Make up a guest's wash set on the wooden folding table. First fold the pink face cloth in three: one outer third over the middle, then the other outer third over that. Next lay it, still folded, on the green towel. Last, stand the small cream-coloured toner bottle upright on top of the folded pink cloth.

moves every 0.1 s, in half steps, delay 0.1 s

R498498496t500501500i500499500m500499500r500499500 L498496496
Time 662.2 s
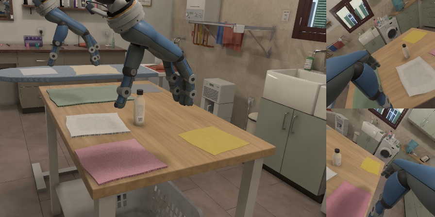C518 R496557443500600500588500548154t526483696i537667699m507668700r478668694e396420380 L410555557500600500412500452154t526517696i537333698m507332700r478331694e310412506

R490508500t500509502i500491501m500491500r500491500
R476522503t500512502i500487501m500488500r500488500
R463540508500498500500t500515501i500487500m500488500r500488500 L500496497
R454548509500496500500t500511500i500488500m500488500r500488500
R450552511t500509499i500488500m500488500r500488500
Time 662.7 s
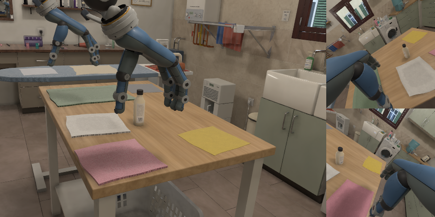C518 R492562444500600500587500548128t527499699i537651700m507654700r478654694e396421381 L410555557500600500412500452154t526517696i537333698m507332700r478331694e310412506

R450552511t500510500i500487500m500488500r500488500
R450552511500498500500t500511500i500488500m500488500r500488500
R450552511500496503500t500511500i500495500m500489500r500490500
R450554511500496503500t500503500i500497500m500495500r500495500
R451554509t500503500m500497500r500497500
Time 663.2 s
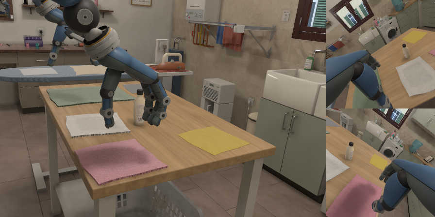C518 R480575447500600500586500551094t527515698i537634700m507634700r478635694e395425386 L410555557500600500412500452154t526517696i537333698m507332700r478331694e310412506

R450552511500498500500t500501500m500499500
R450552511500496500500t500506500i500496500m500498500r500499500
R455548512t500501500i500498500m500499500
R460542508t500506500i500497500m500498500
R472528505500498503500t500499500i500502500m500501500
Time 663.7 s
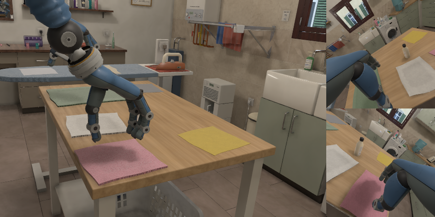C518 R469588451500600500585500552088t527518698i537631700m507632700r478634694e395430392 L410555557500600500412500452154t526517696i537333698m507332700r478331694e310412506

Rm500501500
R497500498
R500496497
hold
hold
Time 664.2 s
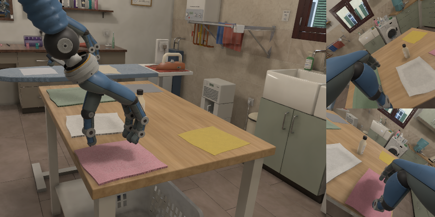C518 R466591451499600500585501553089t527518698i537633700m507633700r478634694e396432393 L410555557500600500412500452154t526517696i537333698m507332700r478331694e310412506

hold
R498494496
hold
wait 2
R500500497
R500518497
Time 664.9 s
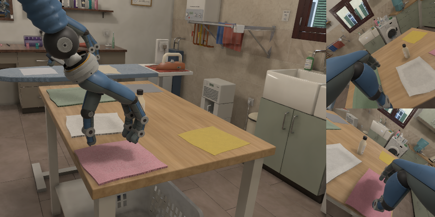C518 R466591451499600500585501553089t527518698i537633700m507633700r478634694e396431393 L410555557500600500412500452154t526517696i537333698m507332700r478331694e310412506

R500538497500502500500
R498556499
R500560500
R498550499
R498536496
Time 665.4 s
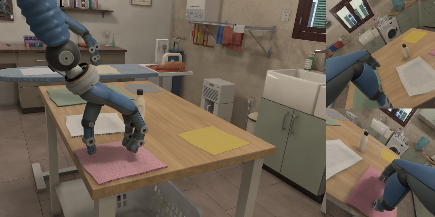C518 R466600452498600499585502552089t527517698i537633700m507633700r478634694e400438396 L410555557500600500412500452154t526517696i537333698m507332700r478331694e310412506

R498516496
hold
hold
hold
hold
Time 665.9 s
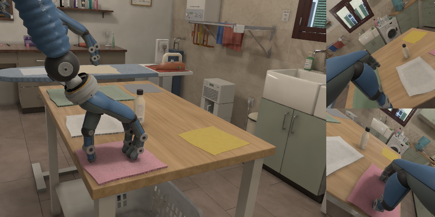C518 R466605452499600500585501552090t527517698i537633700m507633699r478634694e402442397 L410555557500600500412500452154t526517696i537333698m507332700r478331694e310412506

R490500493500506500500
R481500489500510500500e483506517
R473500486500512500500t500499500e482506519
R474500484499510502500m500499500e485506514
R484500488e490508515
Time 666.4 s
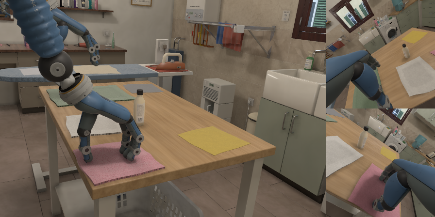C518 R463605450500600500588500547090t527517698i537633700m507634700r478634694e399441399 L410555557500600500412500452154t526517696i537333698m507332700r478331694e310412506

R491496491499502502500e494508508
R495478494m499499500e494492498
R489460492501500498500e497478483
R467458481508500489500m500499500e517470463
R440474464514498478500e546482449
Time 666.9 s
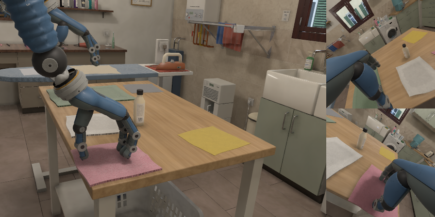C518 R461601449501600500589499546090t526517698i537633700m506633699r478634694e397438398 L410555557500600500412500452154t526517696i537333698m507332700r478331694e310412506

R421492453515496472500m501500500e562508458
R422500454515496472500e562530475
R434504462514498478500e558542488
R448506470509498484500e555544488
R468504482505498493500e541530488
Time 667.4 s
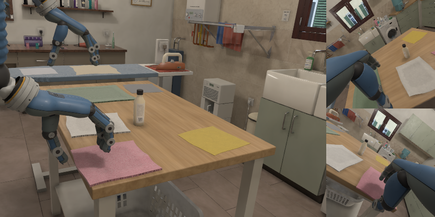C518 R446598441525596513585472545090t526517698i537633700m507633699r478634694e407438390 L410555557500600500412500452154t526517696i537333698m507332700r478331694e310412507

Re524514490
hold
hold
hold
R498502496505500493500t500507500i500492500m500493500r500492500e516526504
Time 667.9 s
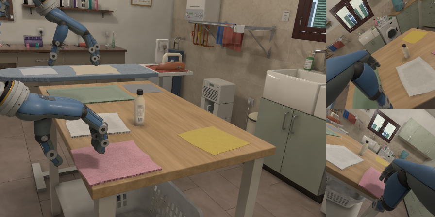C518 R444599440526595514584470546090t526517698i537633700m507633699r478634694e412442389 L410555557500600500412500452154t526517696i537333698m507332700r478331694e311412507

R496510495508500486500t500512500i500488500m500488500r500488500e528550513
R493520493511500481500t500511500i500488500m500488500r500488500e546578515
R495524494512500479500t500510500i500488500m500488500r500488500e550594516
R493526493514500478500t500509500i500488500m500488500r500488500e555606512
R493526493513500475500t500509500i500490500m500490500r500495500e553616511
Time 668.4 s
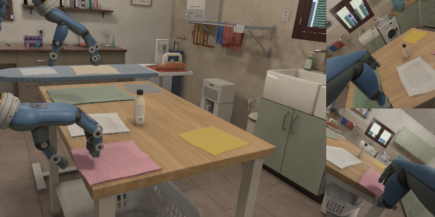C518 R444602439537590521579457543059t527531698i537616700m507616700r478616694e418452391 L410555557500600500412500452154t526517696i537333698m507332700r478331694e310412506

R491526491513500475500t500509500i500495500r500495500e546620511
R491526491515500476500t500502500m500499500e526614521
R493526495514500478500t500508498i500494499m500497499r500497500e509600529
R497524498512500479500t500502500i500499500m500499500
R503516502510500483500t500507499i500497500m500498500
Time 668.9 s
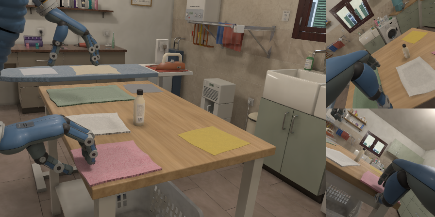C518 R443607439554579529569439538038t527542697i537605699m508607699r478609694e426477395 L410555557500600500412500452154t526517696i537333698m507332700r478331694e310412506

R509510501508500486500t499499501i500503501m499501501
R508504503i500502500
Rm500501500
Rt500499500
hold
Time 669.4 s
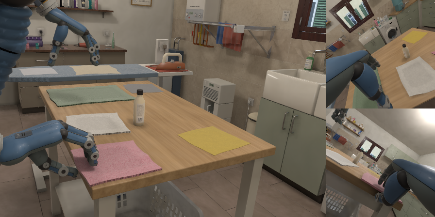C518 R445610440560573533564432535040t526542698i537608700m507608700r478609694e425488399 L410555557500600500412500452154t526517696i537333698m507332700r478331694e311412506

R500496497
R498496496t500506500i500496500m500495500r500495500
R496494495
R493490495t500505500i500496500m500495500r500495500
R493484495t500505500i500496500m500495500r500495500
R495482497t500504500i500496500m500495500r500495500
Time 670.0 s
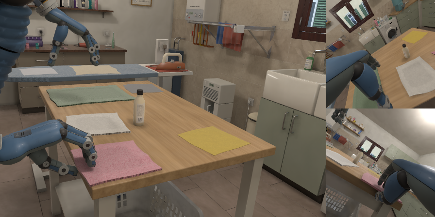C518 R445609440560573533564432535030t526548698i537604700m507603700r478604694e425487399 L410555557500600500412500452154t526517696i537333698m507332700r478331694e311412507

R500480497t500505500i500495500m500495500r500495500
R506480499499500502500t500505500i500495500m500495500r500495500
R509482501497500508500t500505500i500495500m500495500r500495500
R514482505495500511500t500505500i500495500m500495500r500495500
R514484505492500514500t500505500i500495500m500495500r500495500
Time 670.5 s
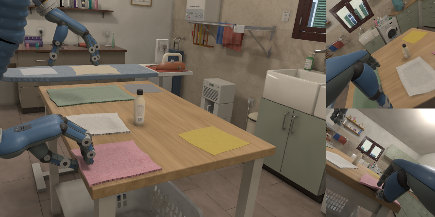C518 R445605440559575532565433536014t527555698i537596700m507594700r478595694e425482398 L410555557500600500412500452154t526517696i537333698m507332700r478331694e311412507

R515486506491500516500t500505500i500495500m500495500r500495500
R515486506491500516500t500502499i500495500m500495500r500495500
R518486506491500516500i500495500m500495500r500495500
R515488506493500517500i500495500m500494500r500495500
R516486504493500517500i500494500m500494500r500495500
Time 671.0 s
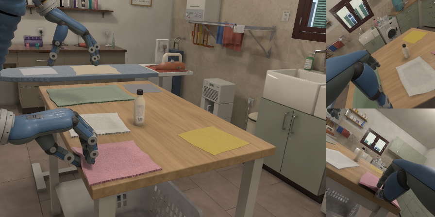C518 R447604441548584526574445540009t526552699i537588700m507586700r478587694e427468391 L410555557500600500412500452154t526517696i537333698m507332700r478331694e311412507

R514484505493498517500i500494500r500495500
R515482506490498517500t500508498i500499499m500499499
R517484507488500523500t501512497i500497498m500498498
R518482506486500527500t501512497i500496498
R517480507485500528500t501511498
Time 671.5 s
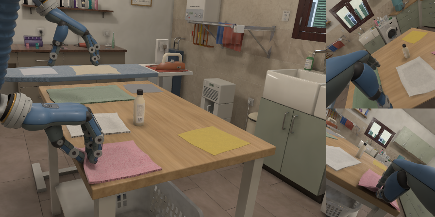C518 R450602443534592518581461544001t526556698i537584700m507582700r478581694e427455381 L410555557500600500412500452154t526517696i537333698m507332700r478331694e311412507

R517482507485498528500t501511497i500494498
R520484510486500529500t501512497m500496499
R523488509487500528500t501513497i499493498
R522488511486500527500t501513496
R520490510486500527500t501515496i499492497m501495498
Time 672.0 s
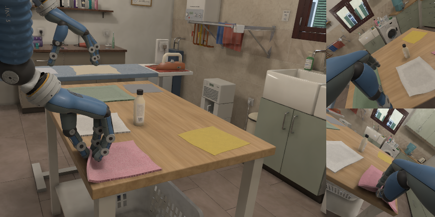C518 R454600444511599505587488547000t527557699i537584700m507582700r478581694e425441372 L410555557500600500412500452154t526517696i537333698m507332700r478331694e310412507

R520490510486500527500t501516496i500491497
R517492507488500523500t501516495i500490496m501495497e433484565
R514494505490500517500t501517495i500489496m500494497e437496568
R513492507493500510500t500518494
R513494507497500505500t500518494i499488496e479514536
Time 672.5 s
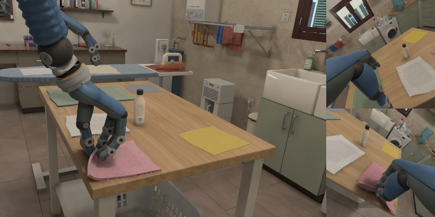C518 R457599446488599494587514547000t528559699i537585700m507581700r478581694e411434382 L410555557500600500412500452154t526517696i537333698m507332700r478331694e310412506

R514492508497500505500t500519494m501495498e509518511
R511498505495500507500t500520494i499487496e540524485
R511502508493500513500t501521493i499486495m501495498e582540451
R516504509491500516500t501522493e615560422
R521502508490500520500t501524492i499485494
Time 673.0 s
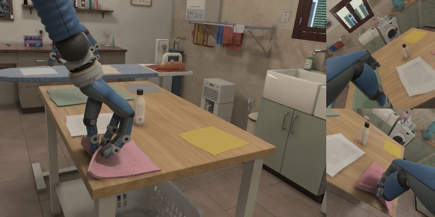C518 R460599448481598489586522547000t528558699i537584701m507580699r478581694e414437382 L410555557500600500412500452154t526517696i537333698m507332700r478331694e310412506

R527504510490500525500m500494497
R531508512490500525500t501525491
R529510511491500523500t501526491i499484494
R520510510494500518500t501527491m501494497
R511504505 L497496498
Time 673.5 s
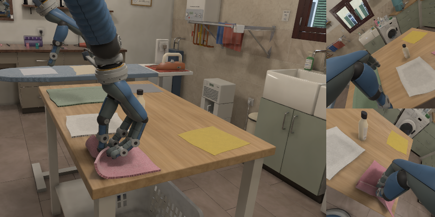C518 R466600451463591479580542543000t528559699i538584701m507579699r478581694e436456367 L410555557500600500412500452154t526517696i537333698m507332700r478331694e310412506

hold
hold
R498496496i498483494
hold
hold
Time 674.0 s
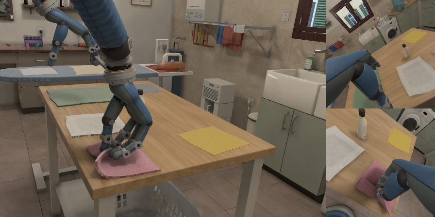C518 R467601452460589478578546542000t528559699i538584701m507579699r478581694e439460366 L410555557500600500412500452154t526517696i537333698m507332700r478331694e310412506

hold
hold
hold
R503492500501500498500t501525491i499485494m500496497r500502500
R508490503502500497500t500507496i500503499m500512501r499516502
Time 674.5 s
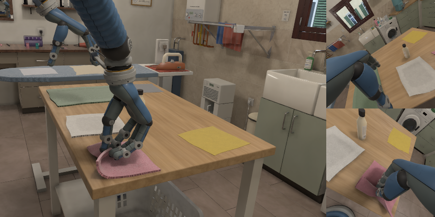C518 R467601452460589478578546543000t528558699i537584701m507579699r478581694e439460366 L410555557500600500412500452154t526517696i537333698m507332700r478331694e310412507

R512486504503500495500t498477500i500526501m500531502r499536503
R512484504503500492500t499466500i499536500m500549503r500540501
R510482503504500491500t499466501i499534499m500534500r501524498
R508480503507500487500t500481500i500520498m500515498r501510497
R504478501507500487500t500493500m500503498r500506498
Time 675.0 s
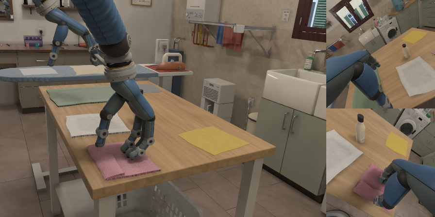C518 R470599453464591481580540544073t526526699i537622700m507627701r478623695e438458366 L410555557500600500412500452154t526517696i537333698m507332700r478331694e310412507

R504476501508500486500t500498499
R504476501508500486500
R503476500508500486500
R503478500508500486500
R502480497508500486500
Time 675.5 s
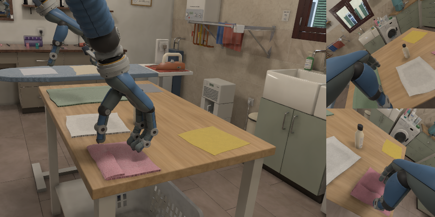C518 R472594455475596487584528546080t526522698i537627699m507628699r478629693e432448368 L410555557500600500412500452154t526517696i537333698m507332700r478331694e310412507

R502484494506500485500
R497484493506500485500
R497486493506500485500
R497486493508500486500
R501490496509500484500e418486579
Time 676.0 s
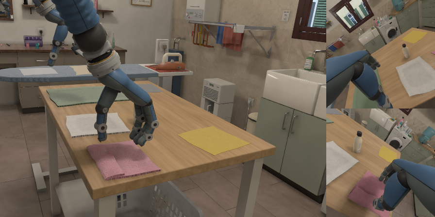C518 R473591454487599493587514547080t526522698i537627699m507628699r478629693e420438375 L410555557500600500412500452154t526517696i537333698m507332700r478331694e310412506

R497492490506500485500e409494590
R493496483503502490500e446502555
R493496483503502490500
R498496486504502491500
hold
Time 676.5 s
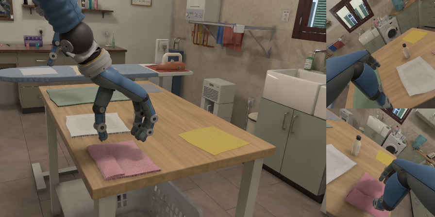C518 R474589454498600498588503548080t526522698i537627699m507628699r478629693e406433386 L409555558500600499412500452154t526517696i537333698m507332700r478331694e310412506

hold
R495500497
hold
L498496496
R499504494
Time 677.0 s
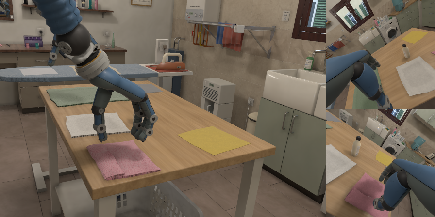C518 R473589453499600499588502548080t526522698i537627699m507628699r478629693e409433382 L410555558500600500412500452154t526517696i537333698m507332700r478331694e310412507

R497520498502502501500
R494540505502504501500 L501496496
R493560510500504500500
R492566511500504500500
R494560505
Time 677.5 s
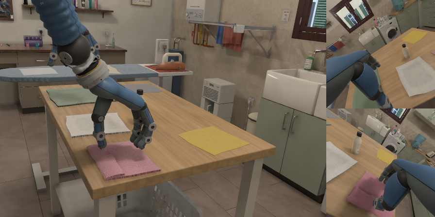C518 R473598455498600499589503546080t526522698i537628699m507628699r478629693e413438384 L410555557500600500412500452154t526517696i537333698m507332700r478331694e310412506

R496544502
R500522497
R498506496501502498500
R497502493500510500500
R501502496500518500500t500501501e496518519
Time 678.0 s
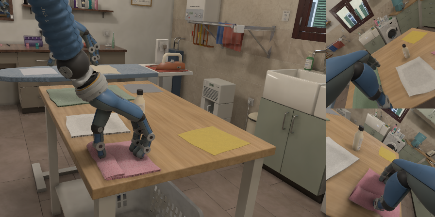C518 R472605456499600499590502544080t526522698i537627699m507628699r478629693e418445386 L410555557500600500412500452154t526517696i537333698m507332700r478331694e310412506

R503502495500528500500e505522513
R505502493500536500500i500501501e515528506
R503502492500540500500t501501500m501500501e517532507
R503502492500542500500t502501500e513534512
R502502494499542502500i499501500e506534519
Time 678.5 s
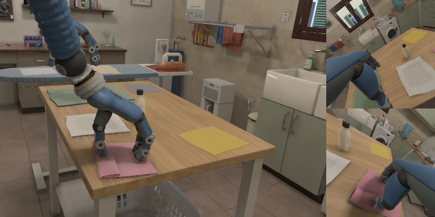C518 R474605456499600500598501520080t525522698i537628700m507628700r478629693e418447387 L410555557500600500412500452154t526517696i537333698m507332700r478331694e310412506

R502502494499542502500
R502504494499542502500
R503502492500542500500m499500500
R504502491500542500500t502501500
R504504488500542500500e524548507
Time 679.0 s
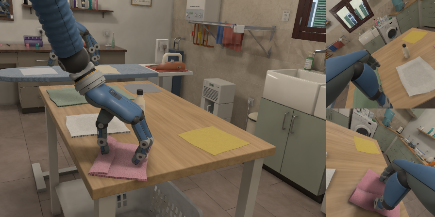C518 R475605455499600501599501486080t526522698i537628700m507628700r478629693e417452391 L410555557500600500412500452154t526517696i537333698m507332700r478331694e310412506

R504504488499542502500m500500499e534556500
R507502487500542503500
R508502486500542503500t501500499i501500499
R509502484502542501500
R508502481500542500500
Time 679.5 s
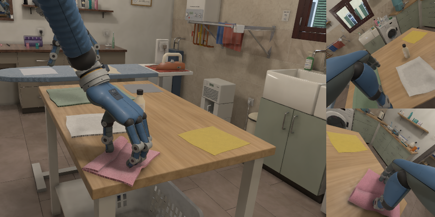C518 R477605453498600501588502453079t527522698i537627699m507627699r478629693e421459392 L410555557500600500412500452154t526517696i537333698m507332700r478331694e310412506

R509502477500542500500
R510502475499542502500i500502501
R513502472499540502500t500500501
R514502471500540500500i499502501m499501501
R516502467500542500500t500501501
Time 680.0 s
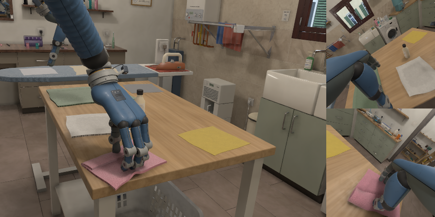C518 R480605449499600501567502426080t527521698i537627700m507627699r478629693e423466393 L410555557500600500412500452154t526517696i537333698m507332700r478331694e310412506

R516502467502542501500
R516502467500538503500
R511502471500530500500
R507504476500522500500t500501500
R503502485500512500500i500502500m501500501
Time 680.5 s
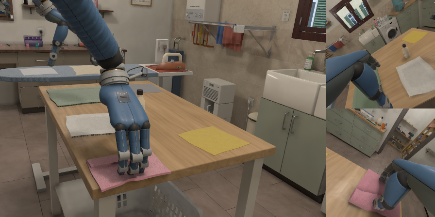C518 R484605443500600502542502409080t527522698i537627700m506628700r478629693e427472392 L410555557500600500412500452154t526517696i537333698m507332700r478331694e310412506

R501498491m501500500
R499478494e497504505
R504460488503500502500t500502499m500501500e499484494
R518456468513496507500t500501499
R534468446522492511500i500499500
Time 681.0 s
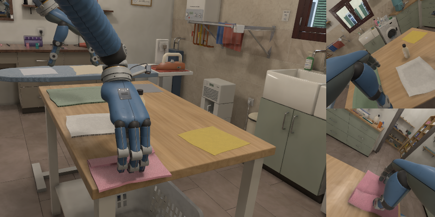C518 R485601441499600503539503408079t527523698i537629700m507628700r478629693e427471392 L410556557500600500412500452154t526517696i537333698m507332700r478331694e310412506

R544486428528490515500t500499501
R548494426530488517500t500499501
R540498438527490514500 L500496497
R527496455520494510500
R512496477
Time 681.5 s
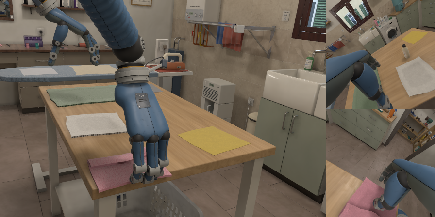C518 R494599428487596524546527415080t526522698i537628700m507628700r478629693e439459366 L410555557500600500412500452154t526517696i537333698m507332700r478331694e310412506

R504496491502500501500
hold
R498498499
hold
hold
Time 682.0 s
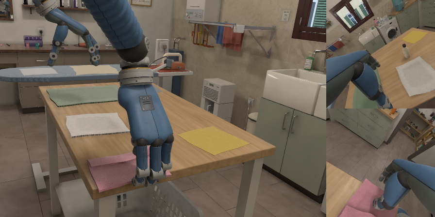C518 R494599427486595526546530416080t526522698i537628700m507628700r478629693e441459360 L410555557500600500412500452154t526517696i537333698m507332700r478331694e310412507

R499496494
R499496494
hold
hold
R498500496502500501500t500501500i500499500m500499500r500499500
R499510492508500503500t500509500i500491500m500490500r500491500
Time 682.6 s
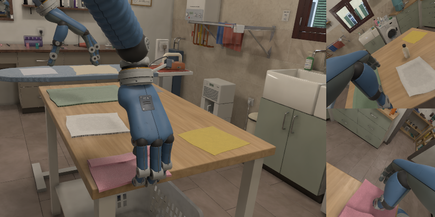C518 R495598426486596526546530416080t526522698i537628700m507628700r478629693e441459360 L410555557500600500412500452154t526517696i537333698m507332700r478331694e310412506

R498522489513500507500t500512500i500488500m500487500r500488500
R500530486519500508500t500512500i500487500m500487500r500488500
R502532487523500512500t500511500i500488500m500489500r500488500
R504528488525500513500t500508500i500494500m500494500r500495500
R503526490525500513500t500504500i500496500m500496500r500496500e531544446
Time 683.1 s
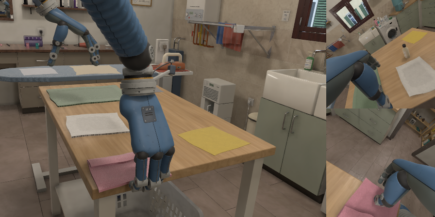C518 R495604425481591536544540420049t527536699i537612700m507612700r478613694e445462352 L410555557500600500412500452154t526517696i537333698m507332700r478331694e310412507

R499522494522500511500t500501499i500497499m500498499
R496520499520500510500t500501500i500499500m500499500
R491516509516500509500t500501500
R490508515513502507500
R491502513
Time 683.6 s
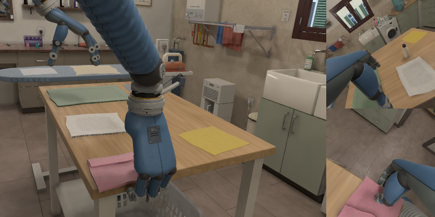C518 R494609426472582551539558428041t527541698i536608700m507608700r478609694e451469339 L410555557500600500412500452154t526517696i537333698m507332700r478331694e310412507

hold
hold
hold
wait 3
R497498500
hold
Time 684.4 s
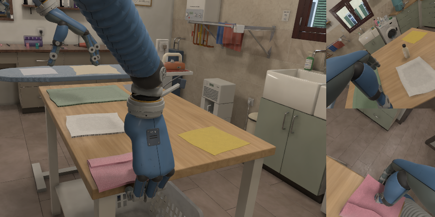C518 R493610428472580553538560430041t527541698i536608700m507608700r478609694e451470339 L410555557500600500412500452154t526517696i537333698m507332700r478331694e310412507

hold
hold
hold
R499494494t500506500i500494500m500494500r500495500
R500492493
R501486491t500506500i500493500m500494500r500495500
